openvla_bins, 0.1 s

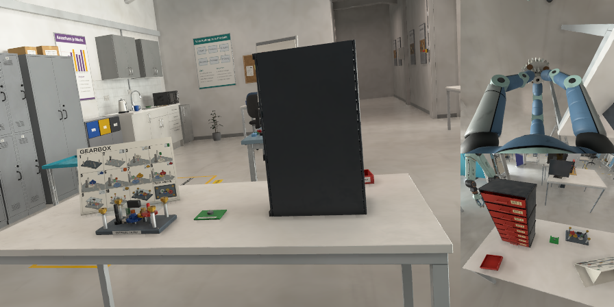R 809 34 1117, 12 98 16, -76 -1 65, 13, tips 0 -14 146, 13 8 146, -13 8 146. Base. Camera 472, -12 -98 -16

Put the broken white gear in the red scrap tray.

128 128 128 128 128 128 1 128 128 128 128 128 128 128 128 128 139 119 133
